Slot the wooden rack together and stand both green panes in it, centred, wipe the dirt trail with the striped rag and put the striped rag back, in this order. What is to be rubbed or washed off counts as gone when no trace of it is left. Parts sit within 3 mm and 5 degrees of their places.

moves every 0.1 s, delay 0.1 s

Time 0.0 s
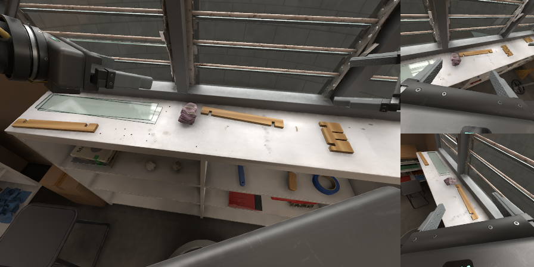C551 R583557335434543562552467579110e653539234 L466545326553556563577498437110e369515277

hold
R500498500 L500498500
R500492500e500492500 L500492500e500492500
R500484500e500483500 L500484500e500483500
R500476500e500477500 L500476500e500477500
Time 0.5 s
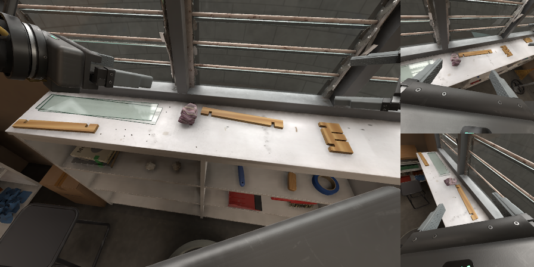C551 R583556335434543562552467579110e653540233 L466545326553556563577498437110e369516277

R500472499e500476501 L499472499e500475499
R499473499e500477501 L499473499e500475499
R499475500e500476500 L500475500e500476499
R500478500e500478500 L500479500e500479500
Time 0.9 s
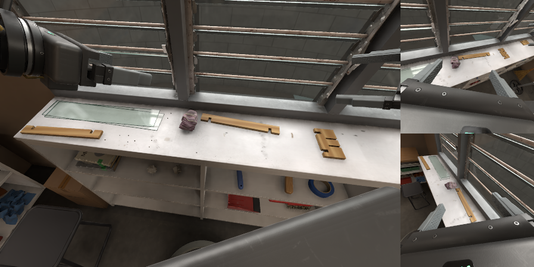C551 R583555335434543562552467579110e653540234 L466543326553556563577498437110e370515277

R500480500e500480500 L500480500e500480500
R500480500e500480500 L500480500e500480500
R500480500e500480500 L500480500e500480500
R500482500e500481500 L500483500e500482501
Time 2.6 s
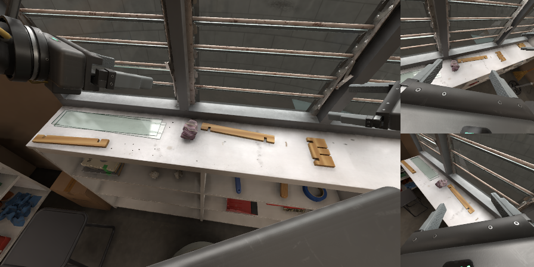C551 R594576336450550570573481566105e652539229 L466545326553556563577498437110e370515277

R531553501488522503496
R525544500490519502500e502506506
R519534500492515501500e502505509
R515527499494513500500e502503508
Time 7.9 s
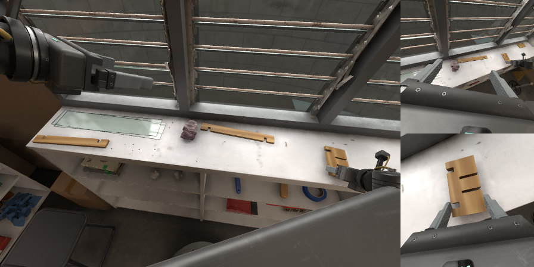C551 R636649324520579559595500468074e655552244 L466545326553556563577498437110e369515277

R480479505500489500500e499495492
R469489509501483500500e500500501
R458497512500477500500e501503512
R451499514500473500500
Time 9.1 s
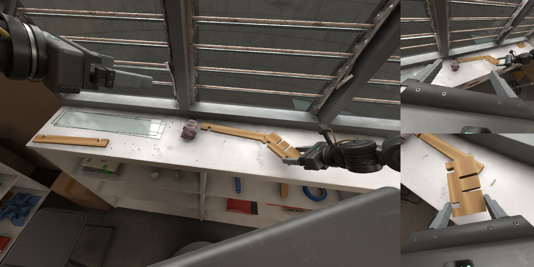C551 R585639337462579549579500562074e655553270 L466545326553556563577498437110e369515277

R449499510500470500500
R450499510500471500500e479506555
R452499509500473500500
R455500509500474500500
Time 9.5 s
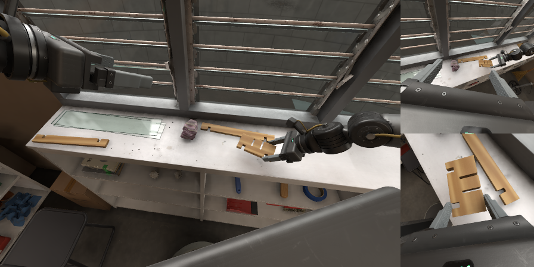C551 R564640341446579528546500589074e648556291 L466545326553556563577498437110e369515277

R466505506499480500500
R477510504500486501500
R488520501500493501500
R496527500500497500500
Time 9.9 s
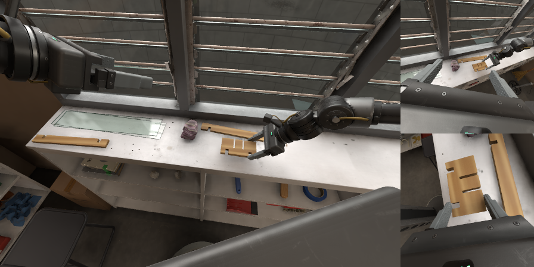C551 R549642344440579510517500599074e639558308 L466545325553556563577498437110e370515277

R500524500
R500517500
R500508500
hold
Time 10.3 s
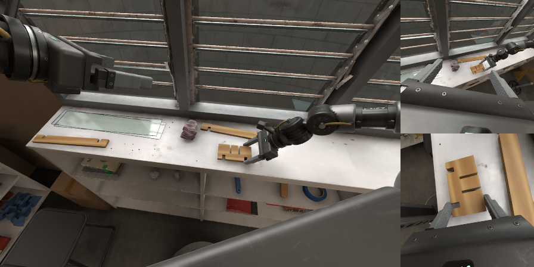C551 R547651344439579509514500599074e635562312 L466545326553556563577498437110e369515277

R500500499
hold
hold
R500500500500500500521
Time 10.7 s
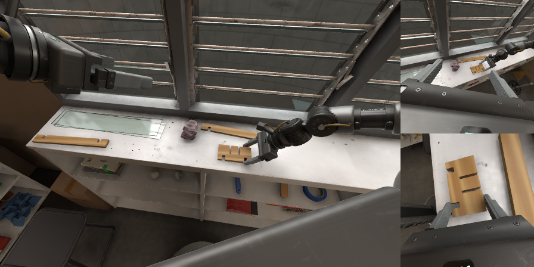C551 R547652344439579509514500599074e635563312 L466545326553556563577498437110e370515277

hold
hold
hold
hold
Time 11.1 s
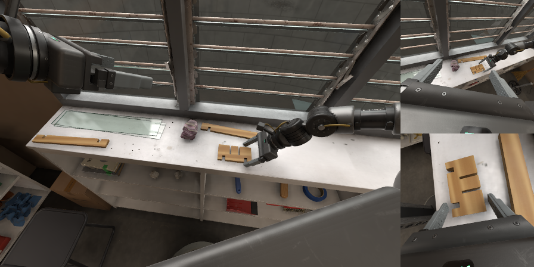C551 R547652344439579509514500599095e635563312 L466545326553556563577498437110e369515277

hold
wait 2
R502495499
R506486499
R509475499
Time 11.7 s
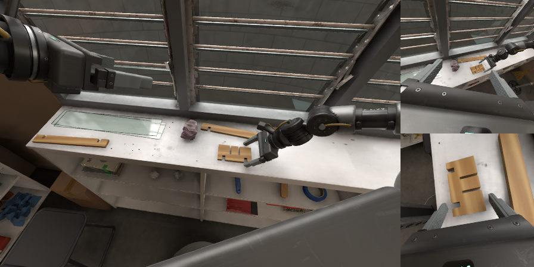C551 R548651344439579509514500599095e636562311 L466545326553556563577498437110e369515277

R510464499
R508462498
R505469498
R502475499
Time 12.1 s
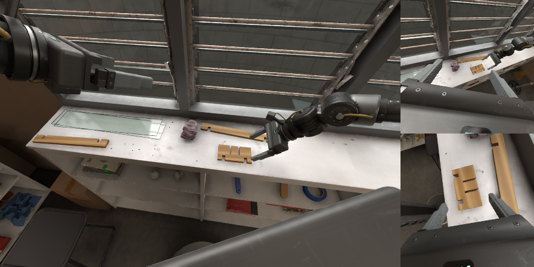C551 R552637344439579509515500599095e640557305 L466545326553556563577498437110e369515277

R500476500
R500475500
R500474501
R500480500
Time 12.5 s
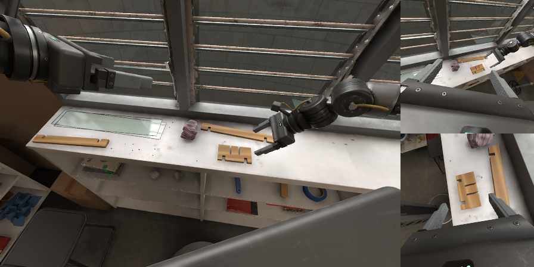C551 R552627343439579509515500599095e643554302 L466545326553556563577498437110e369515277

R500490500e501493499
hold
R499500500
hold
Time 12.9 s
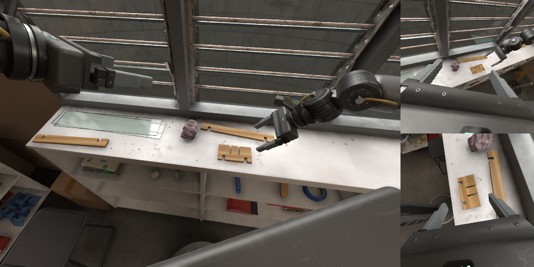C551 R552622344439579509515500599095e643551302 L466545326553556563577498437110e369515277

hold
hold
B499500497
B495500490
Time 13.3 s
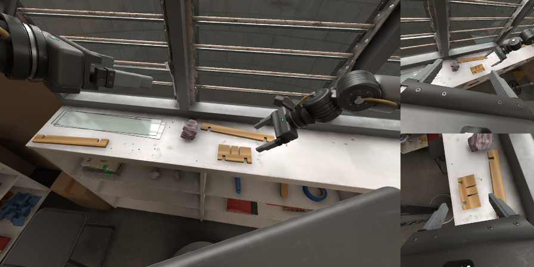C551 R552622344439579509514500599095e643551302 L466545326553556563577498437110e369515277

B490500478
R502499498 L502499498 B485500466
B481501456
R503499497 B476501447
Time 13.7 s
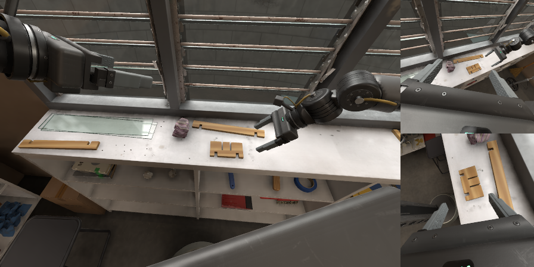C551 R552622343439579509514500599095e642551304 L466545325554556563577497437110e369515275

L502499498 B472502439
R501499498 B470502433
L500500499 B468502428
B466502427
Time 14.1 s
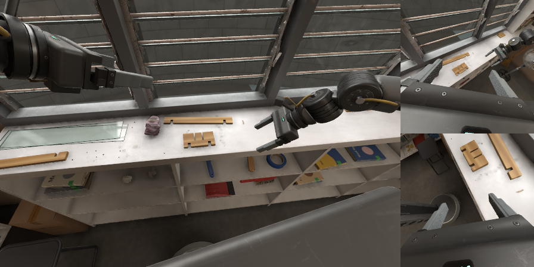C551 R552622343439579509514500599095e640551307 L466545326553556563577498437110e367515275

R500500499500501500500 B465503424
B465503422
B467503426
B468502430
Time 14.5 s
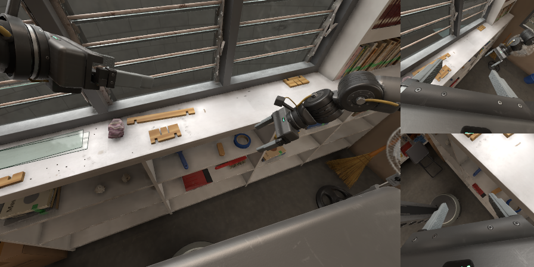C551 R553623343439579509515500599095e640551307 L467545326553556563577498437110e367515275

B470502436
B472502440
B476501448
R499500500 B482501460
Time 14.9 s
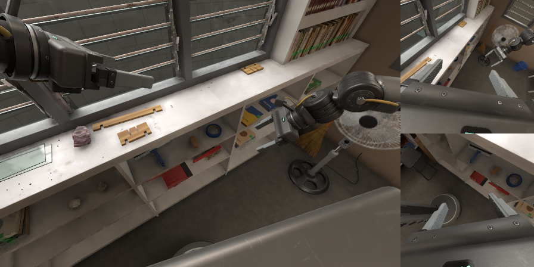C551 R553622343439579509515500599095e641551305 L467545326553556563577498437110e368515276

R498500502 L498500501 B486501469
B491501478
R497500502500499500500 B496501490
R497500501 L497501501 B503501492
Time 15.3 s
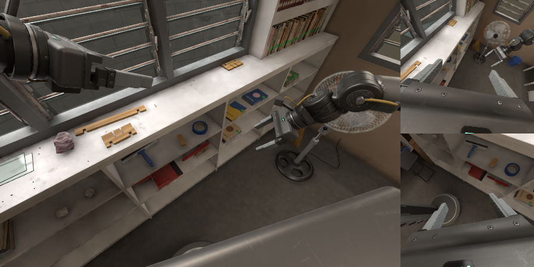C551 R552622344439579509515500599095e642551302 L466545326553556563577498437110e369515277

B512500481
B522500465
L502501505 B531499450
B538498438
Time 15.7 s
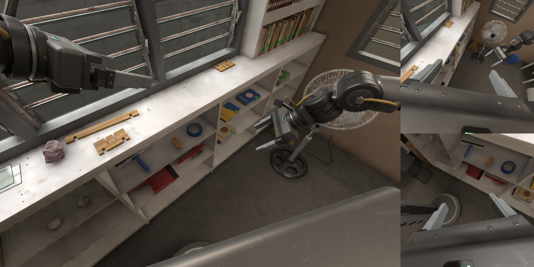C551 R552622344439579509515499599095e643551304 L466545326553556563577498437110e370515275

R503502503 B543498430
B545497429
L501500499 B545497427
B543497431
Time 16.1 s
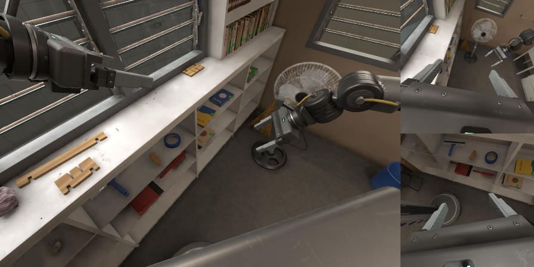C551 R553622343439579509515500599095e642551302 L466545326553556563577497437110e369515270

B538498440
B532498449
R500499499 B524499461
B514499477
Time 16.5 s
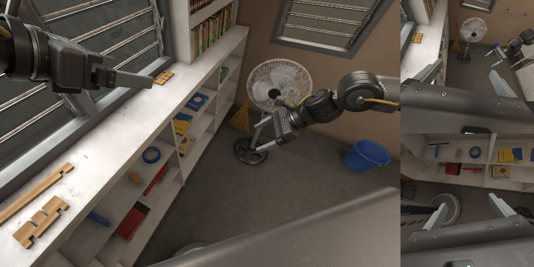C552 R552623343439579509515500599095e642551301 L467545326553557563577497437110e369515273

R499498497 L499498495 B505499495
R498498496 B502499509
L497498495 B504499521
B507500532
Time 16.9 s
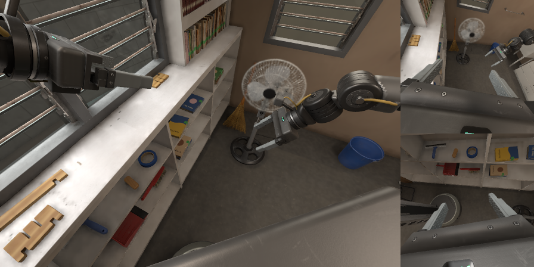C551 R552622344439579509514500599095e643551301 L466545326553556563577498437110e370515279

R497501503 B509500542
L498502505 B512500550
B514500557
R499499499 L498499498 B516500565
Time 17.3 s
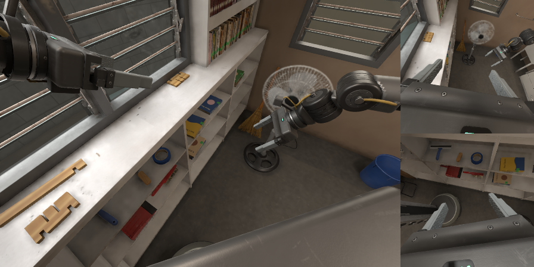C551 R552623343439579509515500599095e645551297 L466545325553556563577498437110e371515278

R498499499 B517501572
B518501576
B518501578
B519501579
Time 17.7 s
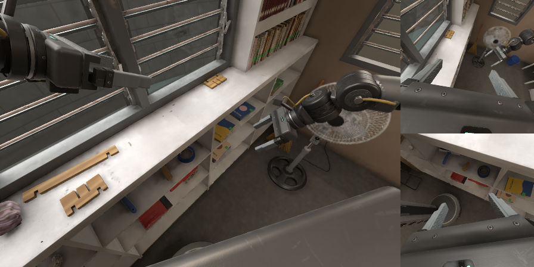C551 R552622344439579509514500599095e645551297 L466545326553556563577498437110e371515280

L500500499 B519501579
B518501577
B518501574
B517501569
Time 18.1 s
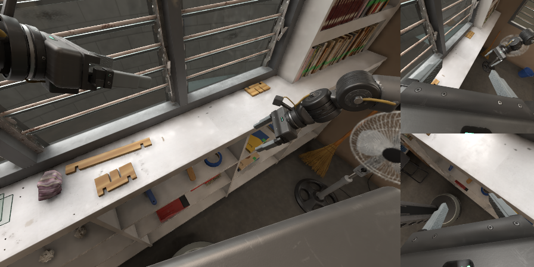C551 R552623344439579509514500599095e645551297 L466545325553556563577498437110e371515279

B515501562
L501500500 B513501554
B511500545
R502499498 B508500535
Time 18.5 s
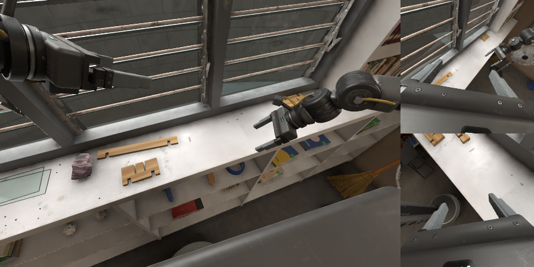C551 R552622344439579509514500599095e645551299 L466545325553556563577497437110e371515278

L502499498 B506500524
B504500513
R502500499 L502499500
hold
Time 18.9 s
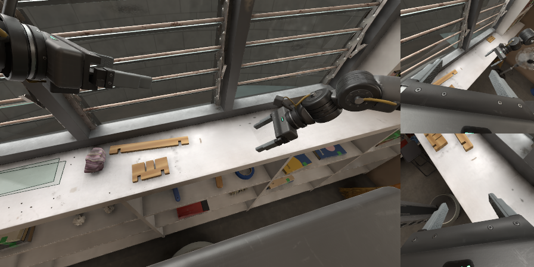C551 R552622344439579509515500599095e643551302 L466545325553556563577497437110e370515277

hold
hold
hold
hold
